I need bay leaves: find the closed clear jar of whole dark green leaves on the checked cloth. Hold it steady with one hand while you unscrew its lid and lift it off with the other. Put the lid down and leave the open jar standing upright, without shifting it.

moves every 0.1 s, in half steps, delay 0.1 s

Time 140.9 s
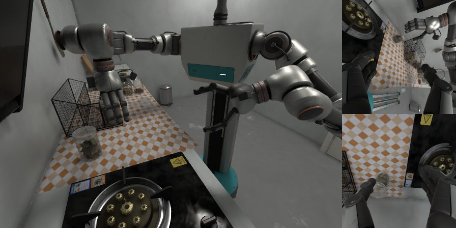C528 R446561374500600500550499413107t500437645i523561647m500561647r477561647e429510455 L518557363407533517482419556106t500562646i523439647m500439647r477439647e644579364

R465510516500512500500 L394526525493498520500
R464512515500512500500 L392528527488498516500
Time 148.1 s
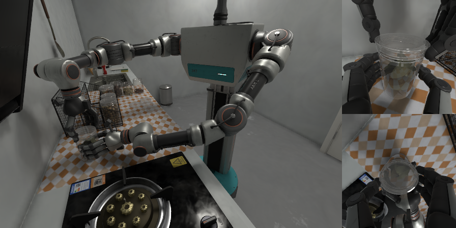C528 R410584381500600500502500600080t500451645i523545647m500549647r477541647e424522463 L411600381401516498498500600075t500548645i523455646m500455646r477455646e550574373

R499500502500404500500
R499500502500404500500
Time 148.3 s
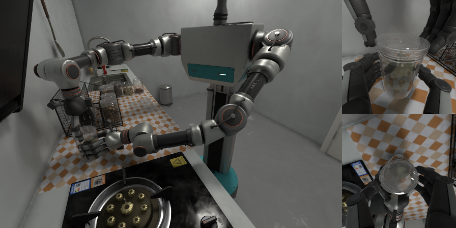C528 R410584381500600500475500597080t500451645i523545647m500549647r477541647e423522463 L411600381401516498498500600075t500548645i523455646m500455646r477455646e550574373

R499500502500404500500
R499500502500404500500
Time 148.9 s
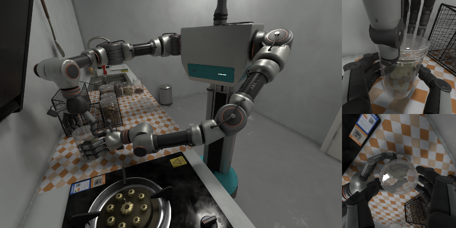C528 R410584382500600500403500523080t500451645i523545647m500549647r477541647e423522464 L411600381401516498498500600075t500548645i523455646m500455646r477455646e550574373

R498500499500402500500
R498500499500402500500
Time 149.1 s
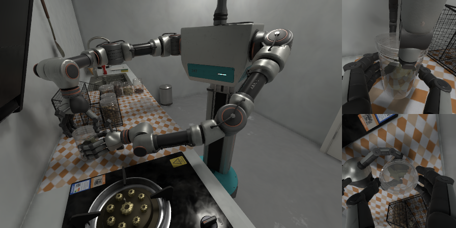C528 R410584382500600500403500477080t500451645i523545647m500549647r477541647e423522464 L411600381401516498498500600075t500548645i523455646m500455646r477455646e550574373

R498500499500406500500
R498500499500422500500
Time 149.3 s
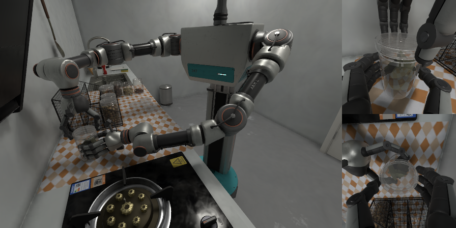C528 R409584382500600500412500452080t500451645i523545647m500549647r477541647e423522463 L411600381401516498498500600075t500548645i523455646m500455646r477455646e550574373

R498498499500442500500
R498496499500468500500
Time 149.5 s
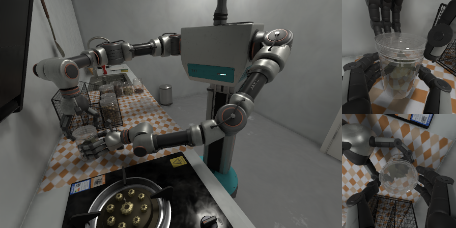C528 R409584382500600500428500430080t500451645i523545647m500549647r477541647e423522463 L411600381401516498498500600075t500548645i523455646m500455646r477455646e550574373

R500492500
R500486500
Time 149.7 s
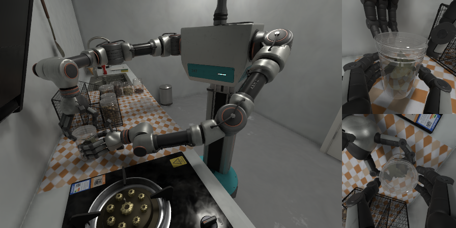C528 R409583381500600500435500424080t500451645i523545647m500549647r477541647e423522463 L411600381401516498498500600075t500548645i523455646m500455646r477455646e550574373

R500480500
R500476500
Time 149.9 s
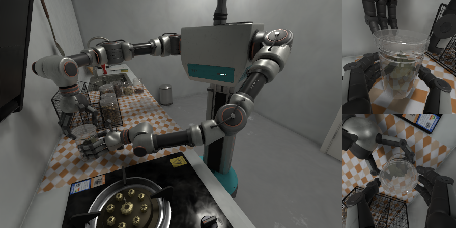C528 R409581381500600500435500424080t500451645i523545647m500549647r477541647e423521463 L411600381401516498498500600075t500548645i523455646m500455646r477455646e550574373

R500474500
R500484500
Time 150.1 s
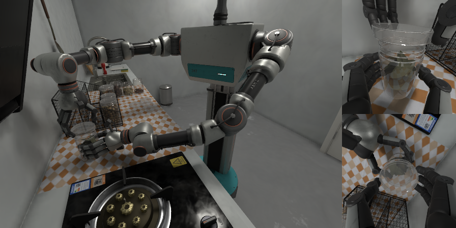C528 R409579381500600500435500424080t500451645i523545647m500549647r477541647e423520463 L411600381401516498498500600075t500548645i523455646m500455646r477455646e550574373

R500494500
hold
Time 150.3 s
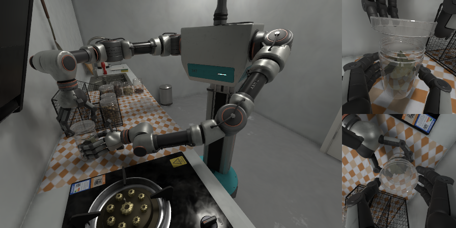C528 R409578382500600500435500424080t500451645i523545647m500549647r477541647e423519463 L411600381401516498498500600075t500548645i523455646m500455646r477455646e550574373

hold
hold
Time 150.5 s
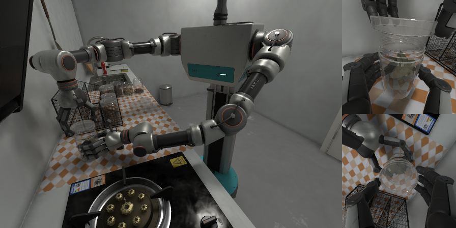C528 R409577381500600500435500424080t500451645i523545647m500549647r477541647e423519463 L411600381401516498498500600075t500548645i523455646m500455646r477455646e550574373

hold
hold
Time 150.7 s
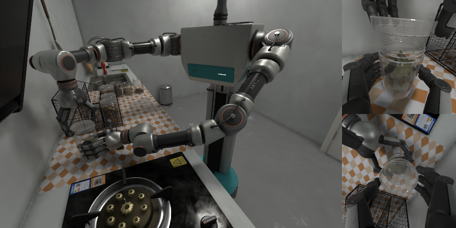C528 R409577381500600500435500424080t500451645i523545647m500549647r477541647e423519463 L411600381401516498498500600075t500548645i523455646m500455646r477455646e550574373

hold
hold
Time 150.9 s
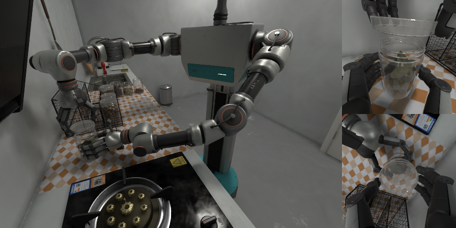C528 R409577381500600500435500424080t500451645i523545647m500549647r477541647e423519463 L411600381401516498498500600075t500548645i523455646m500455646r477455646e550574373

hold
hold
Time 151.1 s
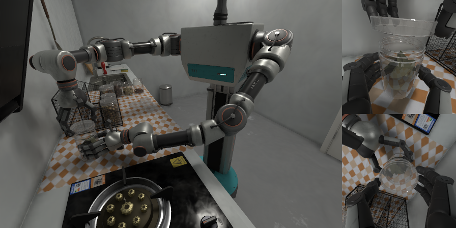C528 R409577381500600500435500424080t500451645i523545647m500549647r477541647e423519463 L411600381401516498498500600075t500548645i523455646m500455646r477455646e550574373

hold
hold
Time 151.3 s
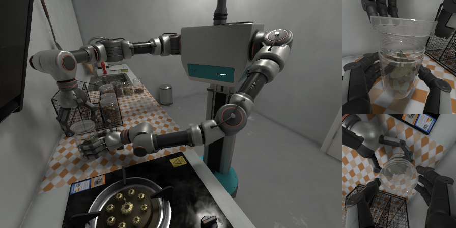C528 R409577381500600500435500424080t500451645i523545647m500549647r477541647e423519463 L411600381401516498498500600075t500548645i523455646m500455646r477455646e550574373

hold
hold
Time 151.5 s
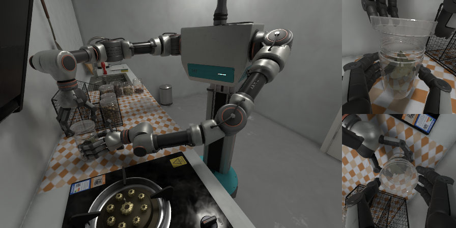C528 R409577381500600500435500424080t500451645i523545647m500549647r477541647e423519463 L411600381401516498498500600075t500548645i523455646m500455646r477455646e550574373

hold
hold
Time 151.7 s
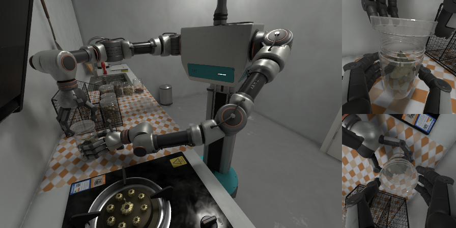C528 R409577381500600500435500424080t500451645i523545647m500549647r477541647e423519463 L411600381401516498498500600075t500548645i523455646m500455646r477455646e550574373

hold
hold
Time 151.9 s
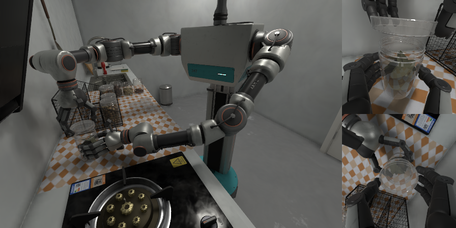C528 R409577381500600500435500424080t500451645i523545647m500549647r477541647e423519463 L411600381401516498498500600075t500548645i523455646m500455646r477455646e550574373

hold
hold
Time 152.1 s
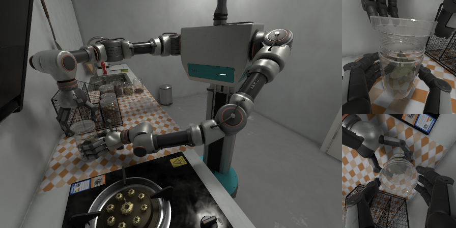C528 R409577381500600500435500424080t500451645i523545647m500549647r477541647e423519463 L411600381401516498498500600075t500548645i523455646m500455646r477455646e550574373

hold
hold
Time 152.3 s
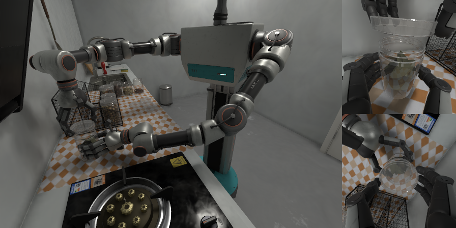C528 R409577381500600500435500424080t500451645i523545647m500549647r477541647e423519463 L411600381401516498498500600075t500548645i523455646m500455646r477455646e550574373

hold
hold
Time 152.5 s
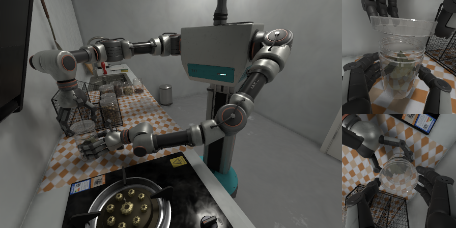C528 R409577381500600500435500424080t500451645i523545647m500549647r477541647e423519463 L411600381401516498498500600075t500548645i523455646m500455646r477455646e550574373

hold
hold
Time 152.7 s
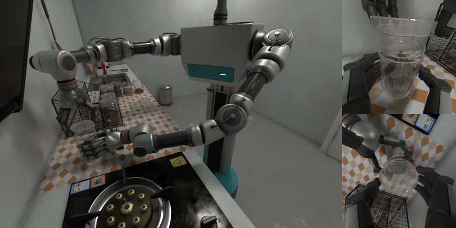C528 R409577381500600500435500424080t500451645i523545647m500549647r477541647e423519463 L411600381401516498498500600075t500548645i523455646m500455646r477455646e550574373

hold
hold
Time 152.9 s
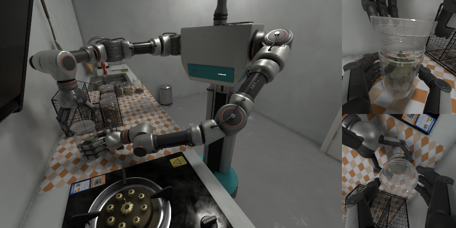C528 R409577381500600500435500424080t500451645i523545647m500549647r477541647e423519463 L411600381401516498498500600075t500548645i523455646m500455646r477455646e550574373

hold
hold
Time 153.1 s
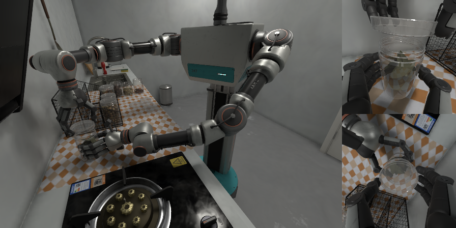C528 R409577381500600500435500424080t500451645i523545647m500549647r477541647e423519463 L411600381401516498498500600075t500548645i523455646m500455646r477455646e550574373

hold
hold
